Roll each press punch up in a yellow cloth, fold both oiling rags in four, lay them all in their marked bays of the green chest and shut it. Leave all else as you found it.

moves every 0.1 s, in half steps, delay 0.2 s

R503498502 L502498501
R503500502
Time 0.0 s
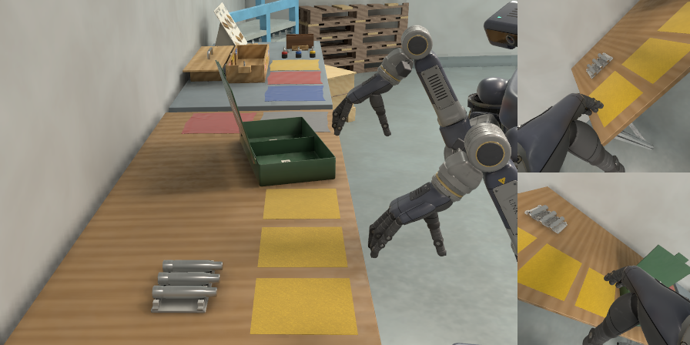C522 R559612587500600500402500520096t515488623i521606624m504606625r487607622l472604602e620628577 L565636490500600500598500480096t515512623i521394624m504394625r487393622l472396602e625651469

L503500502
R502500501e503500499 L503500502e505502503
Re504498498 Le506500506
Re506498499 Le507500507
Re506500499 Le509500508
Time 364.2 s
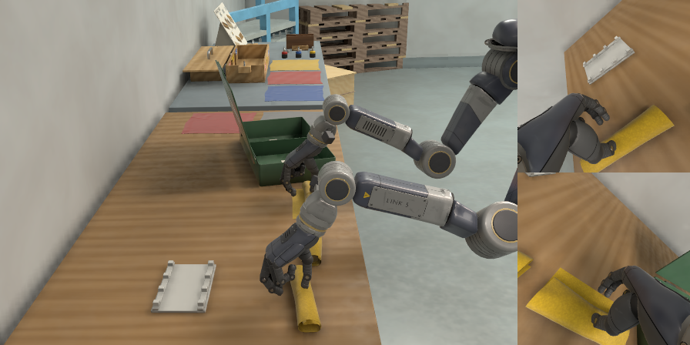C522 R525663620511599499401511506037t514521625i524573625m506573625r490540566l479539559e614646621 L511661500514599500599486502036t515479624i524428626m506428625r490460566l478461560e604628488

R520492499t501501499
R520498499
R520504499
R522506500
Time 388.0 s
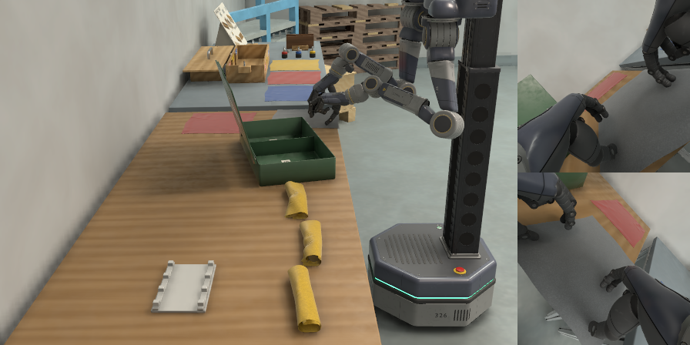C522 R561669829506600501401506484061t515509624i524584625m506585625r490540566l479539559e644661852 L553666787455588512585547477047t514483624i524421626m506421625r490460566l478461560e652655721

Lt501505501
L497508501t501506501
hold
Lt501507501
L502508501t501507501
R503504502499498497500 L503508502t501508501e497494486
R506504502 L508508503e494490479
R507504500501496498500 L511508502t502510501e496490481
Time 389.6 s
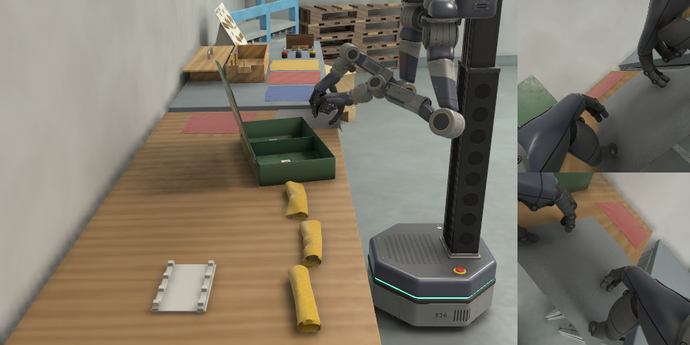C522 R563669829506600501402506480061t515509624i524584625m506585625r490540566l479539559e645661852 L557666787455588512585547477047t516483624i524421626m506421625r490460566l478461560e649651714

hold
hold
Lt501517500
R503502502t500505500i500495500m500494500 Lt500504500i500501500m500501500
R504498501500500500500 L503508502500500500500t500495499i500504499m500504499r500500499l500500499
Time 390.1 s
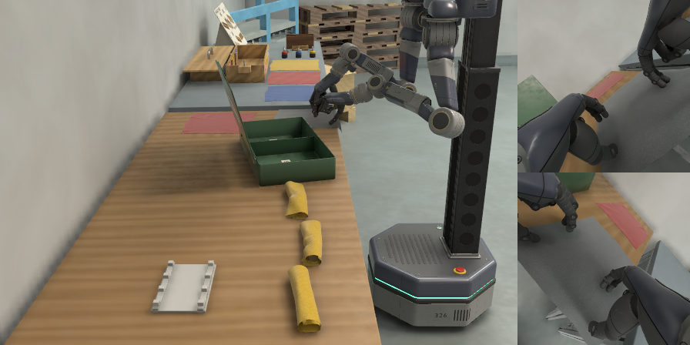C522 R563669829506600501402506480061t515509624i524584625m506585626r490540566l479539559e645661852 L557666787455588512585547477048t516484625i524421626m506421625r490460566l478461560e649651714

R502490501499502504500t500505500i500495500m500495500 L502504501t500487498i499508499m500507499r500500497l501500497
R502480501499502509500t500504500i500497500m500497500 L500500500501500503500t500502500i500501500m500501500r500500501l501500500
R501476503497502515500t501506500i500497500m500496499 L502494501m500498501r500500501l500500501
R499482504496502521500t500501500i500499500m500499500 L504490501501500503500
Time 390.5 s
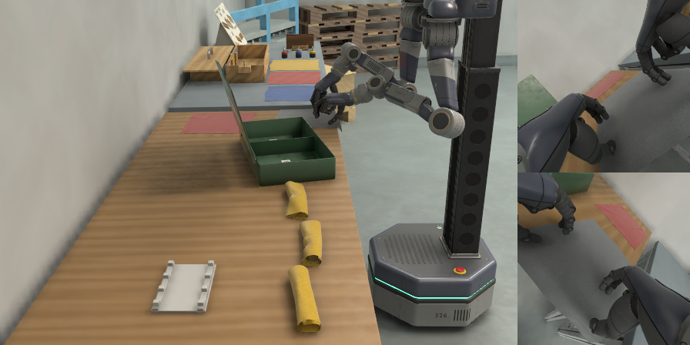C522 R563667829503600501402503480049t515515624i524578625m506578626r490540566l479539559e646661853 L557667787455588513585547477035t515476623i523427625m506426624r490460564l479461558e650651713

R499488504495502526500t500506499i500496500m500497499 L504488501499500504500
R501492506494504530500t500499500i501500500m500501500 L503486499501500506500
R498494506494502530500t500499500i500501500 L503488499502500504500
R497496505494502530500 L503490499501498506500e497496493
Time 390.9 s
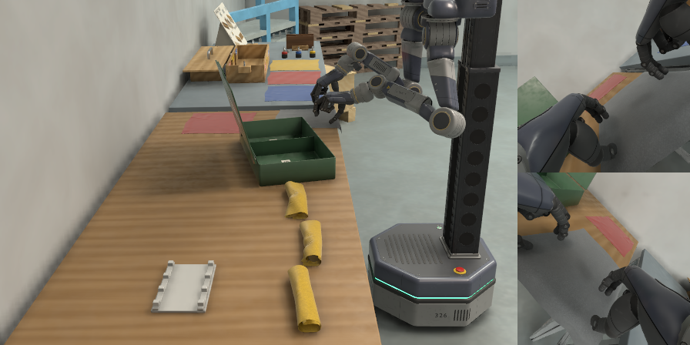C522 R562664830484599498403484483041t515519624i524575625m506576625r490540566l479539559e655662857 L557664787452587513584550477045t515483624i524424625m506423625r490460566l478461559e650651713

R497496505496502528500 L503494499501498506500e495494489
R499496504496502524500 L506496499501498506500e496492488
R499498504496502521500 L506496499501498506500e498494489
R499498504498500518500 L504496498502498504500
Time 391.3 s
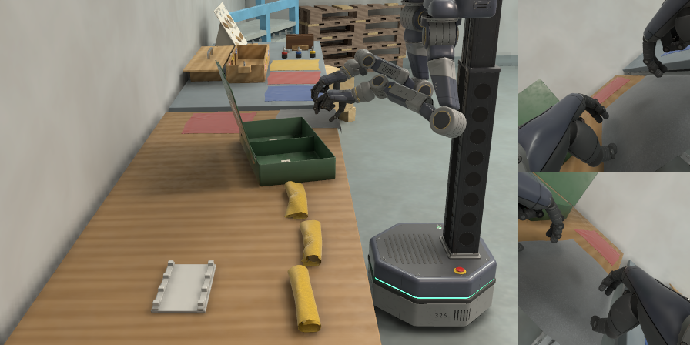C522 R560663831464593495408464485045t515517624i524577625m506577625r490540566l479539559e667661862 L558663787449585513582553478045t515483624i524424625m506423625r490460566l478461559e650650711

R501498503498500513500 L503496499502500504500
R501498503499502509500 Le497494493
R501500503498500506500 L503498499
hold
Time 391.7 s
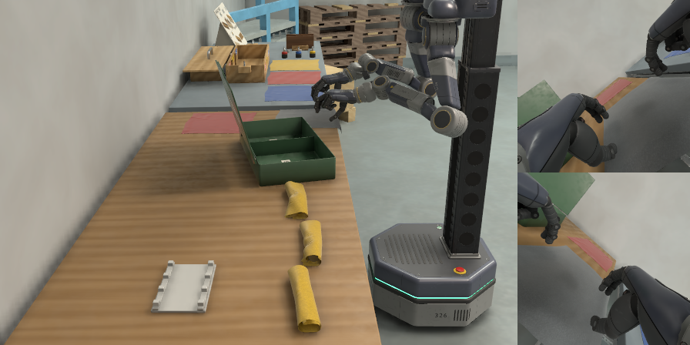C522 R559662831455589493412454486045t515517624i524577625m506577625r490540566l479539559e672660864 L558662787446583514581556479045t515483624i524424625m506423625r490460566l478461559e650649709

hold
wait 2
R501500498
R501502498
hold
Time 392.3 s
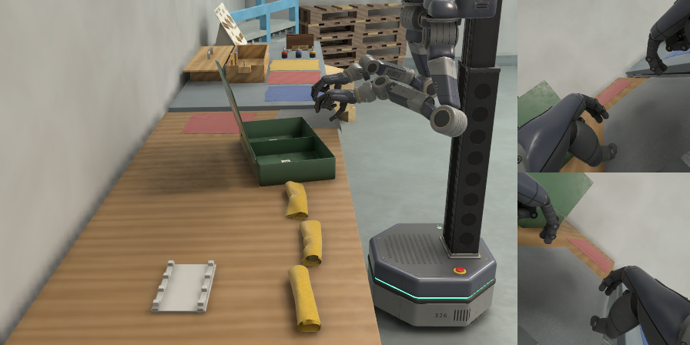C522 R559662831454588493413453486045t515517624i524577625m506577625r490540566l479539559e673660864 L558662787446583514581555479045t515483624i524424625m506423625r490460566l478461559e649648709

hold
hold
B496500500
B485500500
B472500500
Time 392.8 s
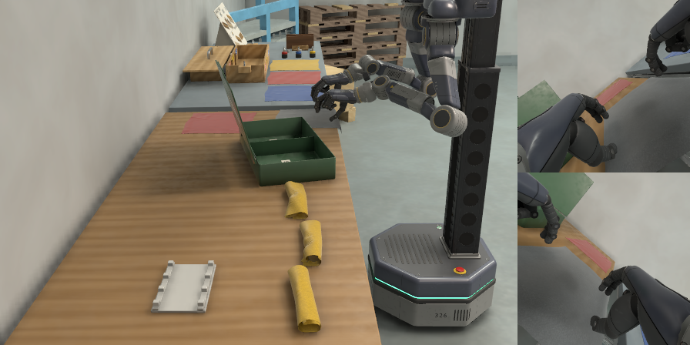C522 R559663831454588493413453486045t515517624i524577625m506577625r490540566l479539559e673660864 L558662787446583514581555479045t515483624i524424625m506423625r490460566l478461559e650648709

B464500500
B468500500
B482500500
hold
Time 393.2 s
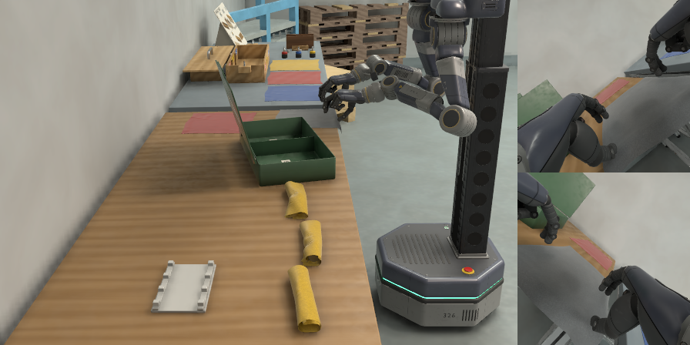C522 R572662830454588493413453486045t515517624i524577625m506577625r490540566l479539559e687660864 L571662786446583514580556479045t515483624i524424625m506423625r490460566l478461559e663648708

hold
hold
hold
hold
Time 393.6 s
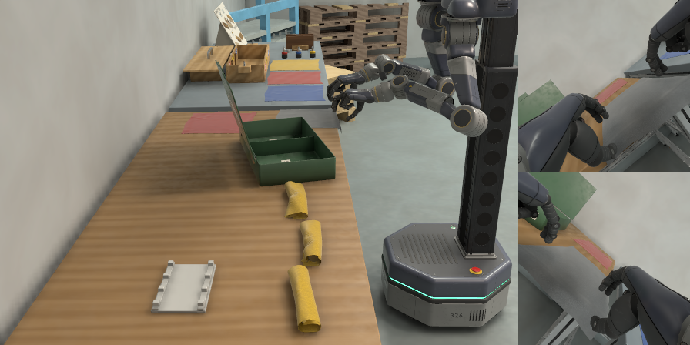C522 R573663830454589493413454486045t515517624i524577625m506577625r490540566l479539559e687660863 L572662786447583514581555479045t515483624i524424625m506423625r490460566l478461559e664648708

hold
hold
hold
hold
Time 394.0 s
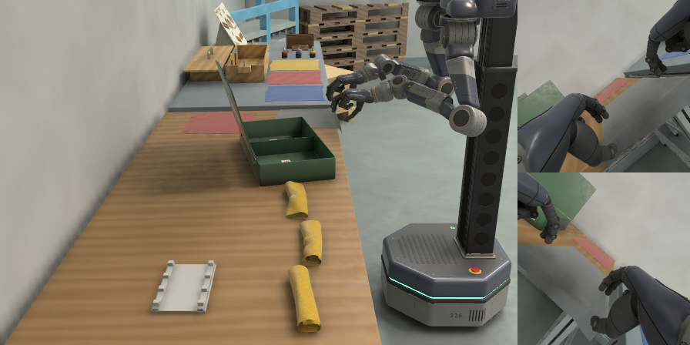C522 R574662830454588493413453486045t515517624i524577625m506577625r490540566l479539559e688660864 L573662786446583514580556479045t515483624i524424625m506423625r490460566l478461559e664648708

R506504502499500504500 L504504501501500503500
R511508502499502509500 L507508500501500506500e499492490
R511514505498502513500 L507514500501500506500e499492487
R512520503498502518500 L509520504502500508500e504494491
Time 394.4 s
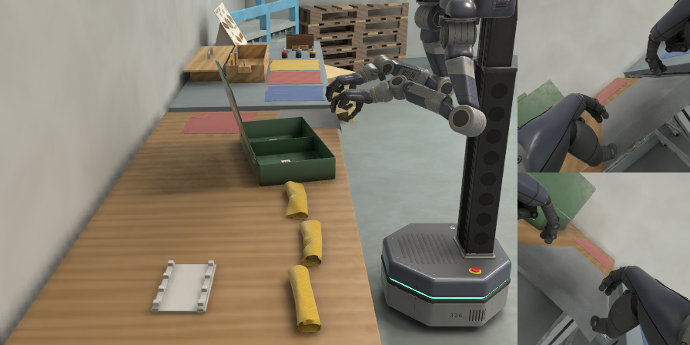C522 R574663830452587493414451486045t515517624i524577625m506577625r490540566l479539559e690659865 L573663786445582514580557480045t515483624i524424625m506423625r490460566l478461559e665648707

R516524506498502521500 L509526504502498511500e504492491
R518526505497502522500 L511530505502500511500e499490490
R513526502496502517500 L508528503503500509500e497492491
R508526498498500511500 L504524501503500507500e493496493
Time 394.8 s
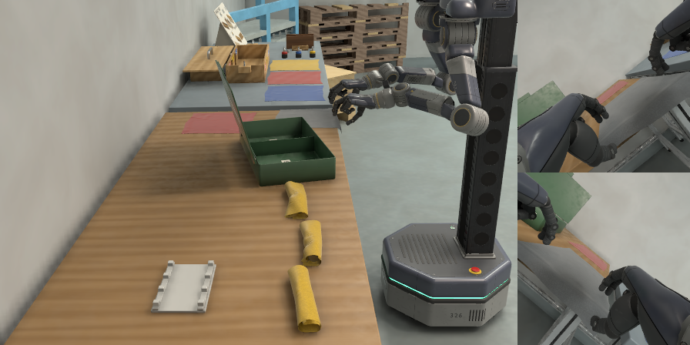C522 R576667831440580492421440489045t515517624i524577625m506577625r490540566l479539559e701655866 L574667786440578515576562481045t515483624i524424625m506423625r490460566l478461559e665646705

R503522499498500506500 L502520501501500506500e489496495
R502518501499500504500 L502518501e489496495
R502512501 L502512501501500503500e487494494
R502508501 L500508500e486494496
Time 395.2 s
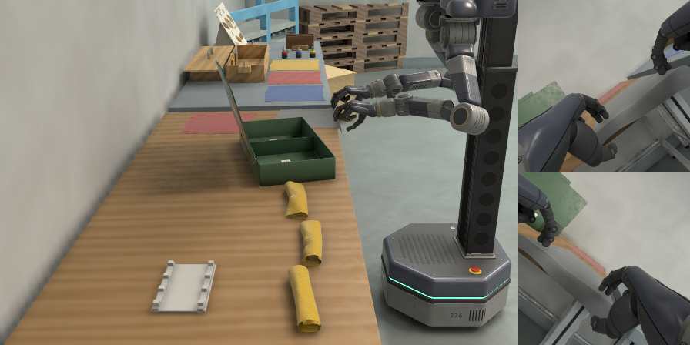C522 R577673831435575491426434490045t515517624i524577625m506577625r490540566l479539559e705654861 L575673787436575516573566482045t515483624i524424625m506423625r490460566l478461559e663645704

R502504501499500502500 Le491496496
hold
hold
hold
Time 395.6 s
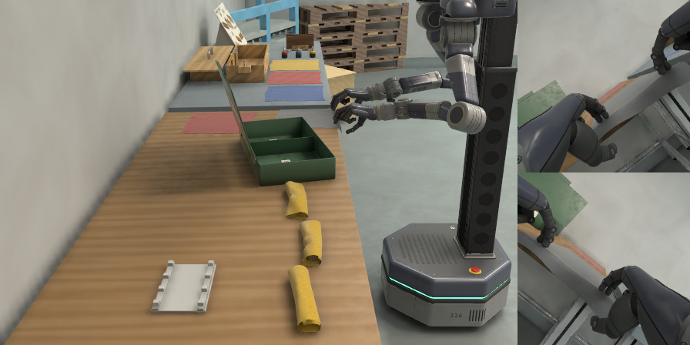C522 R577674831434574491426433490045t515517624i524577625m506577625r490540566l479539559e706654859 L575674787435574516572567482045t515483624i524424625m506423625r490460566l478461559e661644703

hold
R499500502501500503500t500495500i500504500m500504500 L502498501501500503500
R497502501500500507500t500488500i500511500m500511500 L502498501502500508500
R494506501499500512500 L501500498502500511500
R493508500498500513500 L500500500504500512500
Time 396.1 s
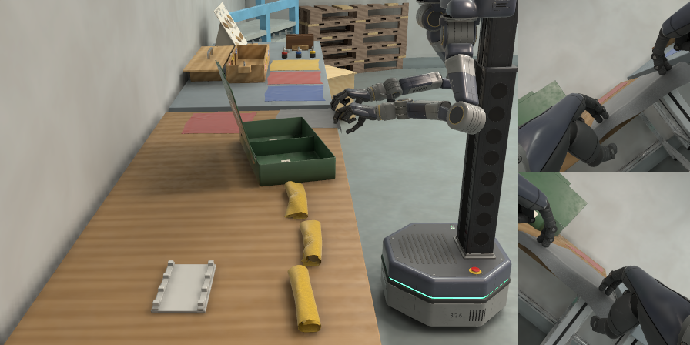C522 R577674831432573491427432490050t515514624i524579625m506580625r490540566l479539559e706653856 L575674787434573517571568482045t515483624i524424625m506423625r490460566l478461559e661644703

R487504498 L496500499502500508500
R483500501 L489498502
R482500502 L484498502
R481500504499500502500 L484500502
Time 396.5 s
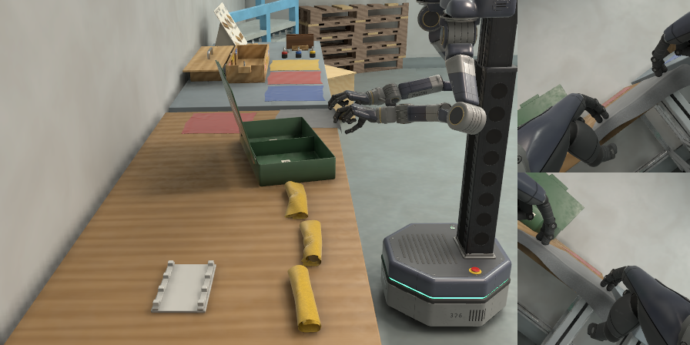C522 R574675831428568491432427490068t515505624i524588625m506588625r490540566l479539559e705654848 L573674787429568518566573483045t515483624i524424625m506423625r490460566l478461559e661645704

R480498501 L484500502
R482496502 L484498502
R487490501 L484496502
R493486503 L486494503
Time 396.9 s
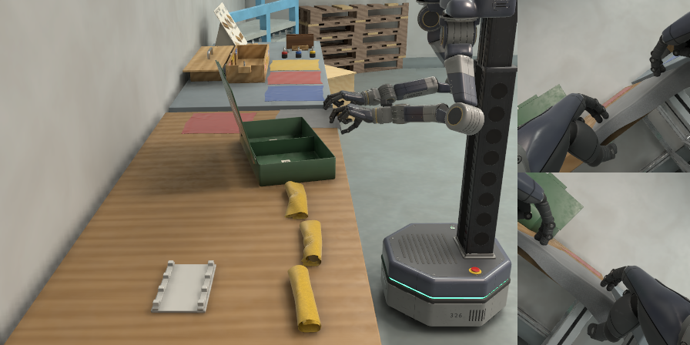C522 R569676831427568490433427491068t515505624i524588625m506588625r490540566l479539559e700656850 L569674787429568518566573483045t515483624i524424625m506423625r490460566l478461559e660646705

R497480501 L493488503e504506505
R499478502 L500484500
R502478501 L503480499
R504476501 L503482499
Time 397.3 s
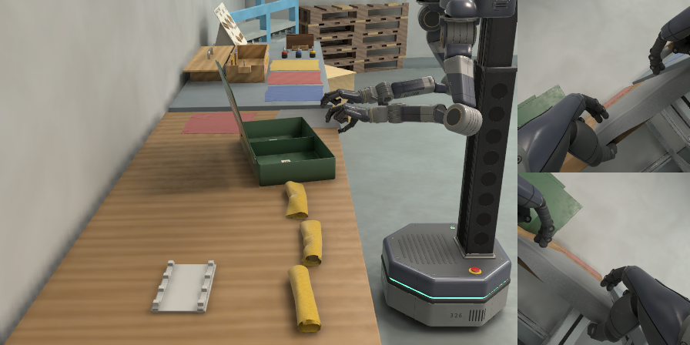C522 R567672832427568490433427491068t515505624i524588625m506588625r490540566l479539559e698657855 L567673787429568518566573483045t515483624i524424625m506423625r490460566l478461559e660647706

R504478501 L502482501
R504480501 L502484501
R507484500 L502486501
R507484500 L502488501
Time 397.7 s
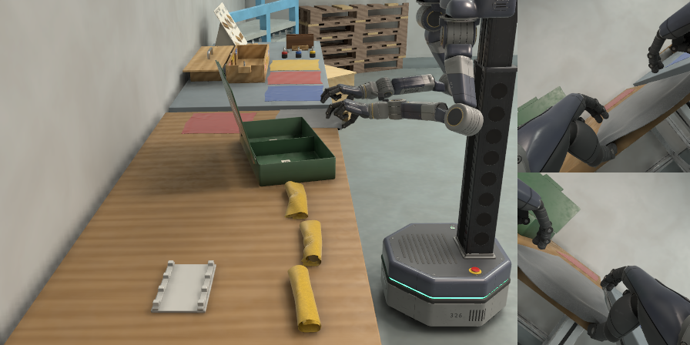C522 R568668832427568490433427491068t515505624i524588625m506588625r490540566l479539559e698657859 L567669787429568518566573483045t515483624i524424625m506423625r490460566l478461559e660646705

R507488500e499498519 L502490501
R506490502e498498518 L502492501
R504492501e500500507 L502494501
R503494502e499500502 L503494499
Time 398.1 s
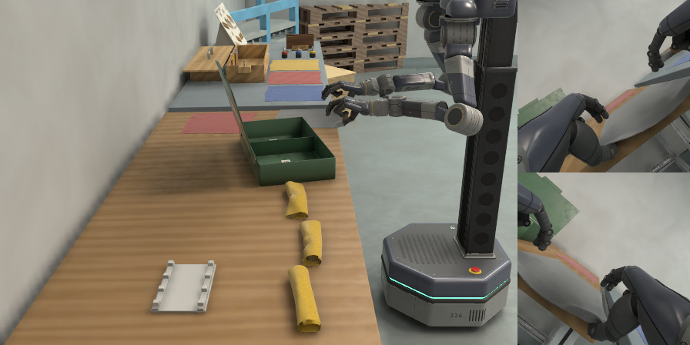C522 R569665831427568490433427491068t515505624i524588625m506588625r490540566l479539559e698657862 L567667787429568518566573483045t515483624i524424625m506423625r490460566l478461559e660646705

hold
hold
L502500501
hold
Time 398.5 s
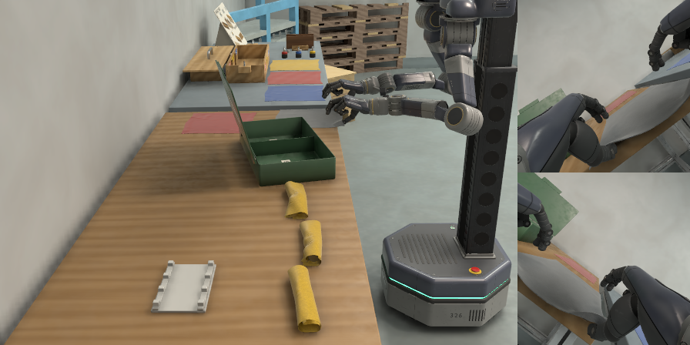C522 R569664832427568490433427491068t515505624i524588625m506588625r490540566l479539559e698657862 L567666787429568518566573483045t515483624i524424625m506423625r490460566l478461559e660646705

Rt500506500i500496500m500496500 Lt500495500i500504500m500504500
R507502500t500507500i500495500m500495500 L504500501i500505500m500505500
R510504499i500495500m500495500 L507502500t500495500i500505500m500505500
R511506502t500505500i500495500m500495500 L508502498t500496500i500505500m500505500
R511506502t500504500i500495500m500495500 L508504498i500505500m500505500
R512506503t500504500i500495500m500495500 L508504498t500497500i500505500m500505500
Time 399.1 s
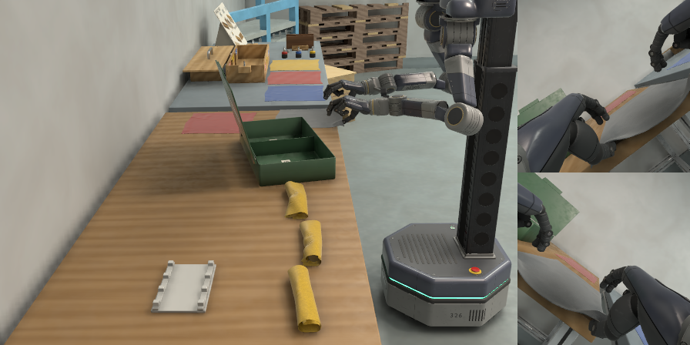C522 R571665832427568490433427491056t515512624i524583625m506583625r490540566l479539559e700656861 L568666787429568518566573483034t515478624i524429625m506428625r490460566l478461559e660645705

R513506502t500504500i500495500m500495500 L508504498t500497500i500505500m500505500
R512504501t500504500i500495500m500495500 L510502499t500497500i500505500m500505500
R512504501t500504500i500495500m500495500 L508502498t500496500i500505500m500505500
R512506501t500504500i500495500m500495500 L508502498t500496500i500505500m500505500
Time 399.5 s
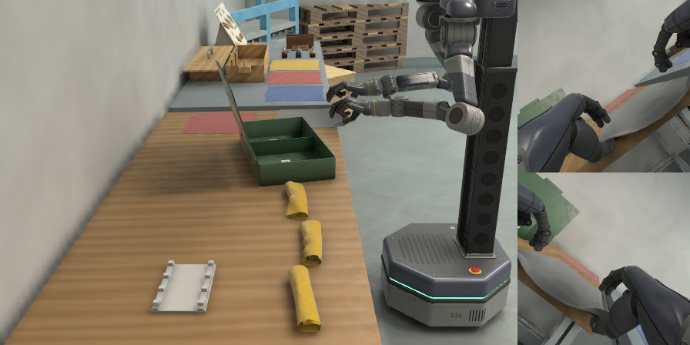C522 R573666832427568490433427491045t515517624i524576625m506576625r490540566l479539559e703655859 L569667787429568518566573483024t515474624i524435625m506435625r490460566l478461559e661645704

R511506502t500504500i500495500m500495500 L510504499t500496500i500505500m500505500
R511506502t500504500i500495500m500495500 L510504499t500496500i500506500m500505500
R512506501t500504500i500495500m500495500 L508502498t500496500i500506500m500505500
R509502501t500504500i500495500m500495500 Lt500496500i500506500m500505500
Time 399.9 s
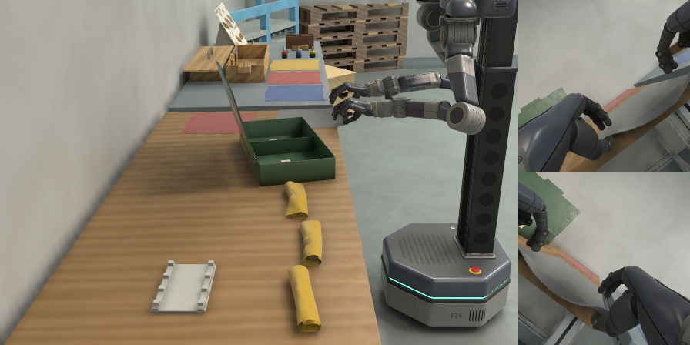C522 R575667832427568490433427491034t515521624i524570625m506570625r490540566l479539559e706654857 L571668786429568518566573483014t515470624i524442626m506441625r490460566l478461559e661644703

Rt500504500i500495500m500495500 Lt500496500i500506500m500505500
Rt500504500i500495500m500495500 L502500501t500496500i500506499m500506500
R502500501t500504500i500495500m500495500 Lt500496500i500505498m500506499
Rt500504500i500495500m500495500 Lt500495500m500505500
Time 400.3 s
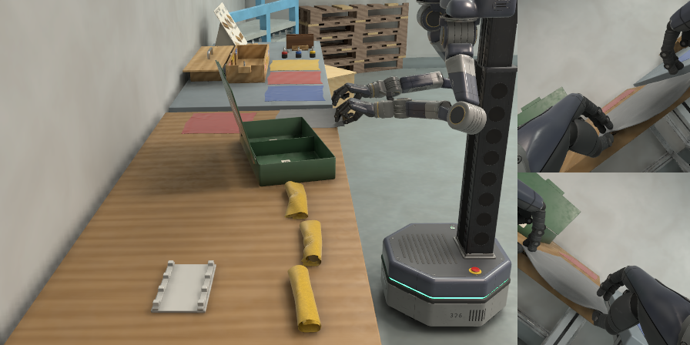C522 R576668832427568490433427491023t515526624i524563625m506563625r490540566l479539559e707653856 L572668786429568518566573483002t515465624i524449626m506448626r490460566l478461559e661644703

Rt500505500i500495500m500495500 Lt500495500
Rt500505500i500495500m500495500 Lt500493500i499502500
Rt500505500i500494500m500495500 Lt500492500
Rt500505500i500494500m500495500 Lt501487496i498503499m499507496
